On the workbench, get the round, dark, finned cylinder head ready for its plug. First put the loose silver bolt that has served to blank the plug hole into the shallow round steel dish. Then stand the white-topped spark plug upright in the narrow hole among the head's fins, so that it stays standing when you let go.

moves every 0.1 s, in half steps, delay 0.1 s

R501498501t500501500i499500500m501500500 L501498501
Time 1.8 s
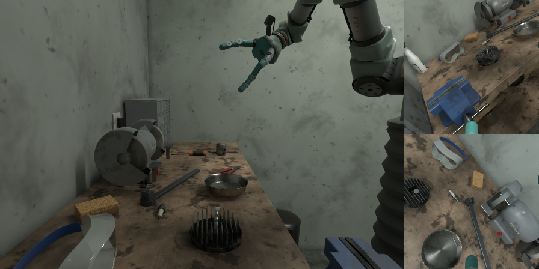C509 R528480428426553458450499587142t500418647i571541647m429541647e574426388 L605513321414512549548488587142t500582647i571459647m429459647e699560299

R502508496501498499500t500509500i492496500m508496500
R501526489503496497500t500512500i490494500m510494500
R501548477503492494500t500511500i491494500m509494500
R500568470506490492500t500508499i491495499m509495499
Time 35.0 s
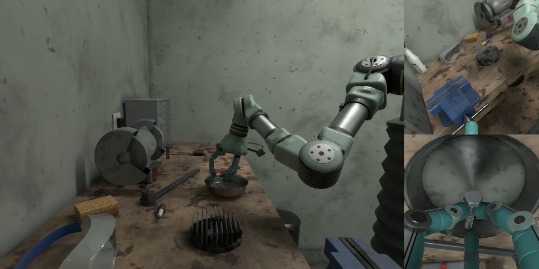C509 R519568442475597504437487424022t500489646i509506647m469518647e571540387 L605513321414512549548488587142t500582647i571459647m429459647e699560299

R503524500
R503518500
R503510500
hold
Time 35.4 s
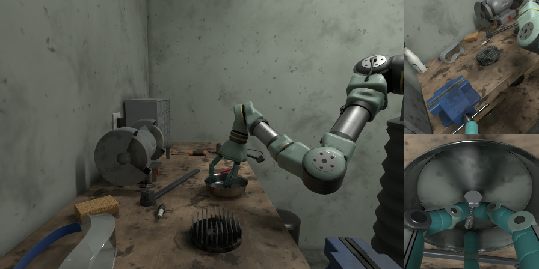C509 R519573442475597505437487423022t500489646i509506647m469518647e574544389 L605513321414512549548488587142t500582647i571459647m429459647e699560299

hold
Rt500501501i500499500
Rt500501500
R501498501t500499500i501500500
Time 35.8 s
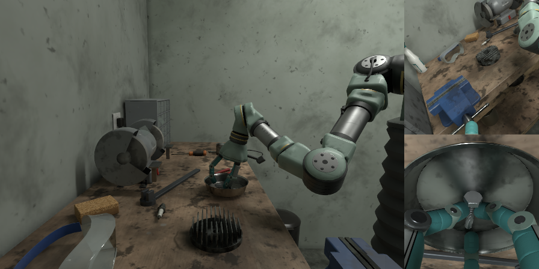C509 R519573442474597505437487423022t500489646i509506647m469518647e574545389 L605513321414512549548488587142t500582647i571459647m429459647e699560299

Rt500498499i501500500m498501500
Rt500497499i503501499m496502500
Rt500496500i504502500m495503500
Rt500487500i515507499m495503500
Rt500489501i513506500m499501500
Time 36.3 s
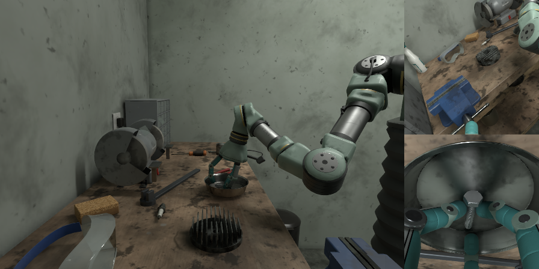C509 R519574442475597505437487423031t500484646i512508647m465520647e574545389 L605513321414512549548488587142t500582647i571459647m429459647e699560299

Rt500491501i512505500m502499500
Rt500494501i508503500m505497500
Rt500497500i502501500m506496500
R501500501t500498500m511494500
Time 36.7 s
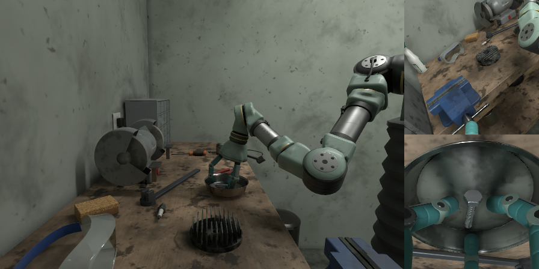C509 R519573442474597505437487423044t500475646i524514646m467519647e574545389 L605513321414512549548488587142t500582647i571459647m429459647e699560299

Rt500505498i494496498m506497498
Rt500515495i482489492m517491493
Rt500523489i471483483m525485485
Rt500518491i476486486m522487488
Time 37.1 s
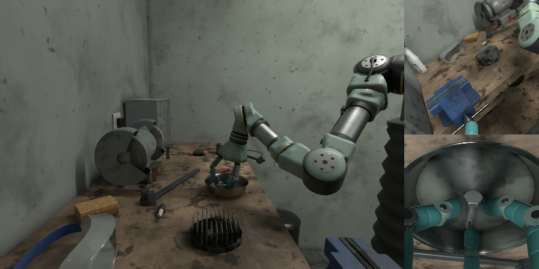C509 R519574442475597505437487423022t500483643i514508642m480512643e574545389 L605513321414512549548488587142t500582647i571459647m429459647e699560299

R501494501t500486506i514508507m493504506
R503482500t500480508i521508508m485509510
R503468500t500478508i523510508
R501452499t500492502i510505503m493504503
